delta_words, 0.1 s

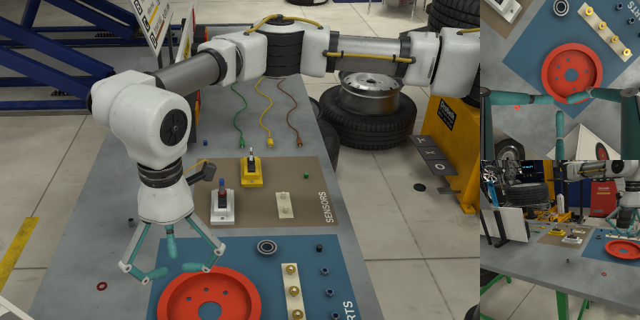R -109 560 486, 1 100 0, 22 0 -97, 26, tips 0 -19 168, 17 10 168, -17 10 168. Base. Camera 652, -1 56 83, 100 1 0

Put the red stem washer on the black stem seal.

R left 57 away 25 tipaway 0 close 1t500500500i500500500m500500500
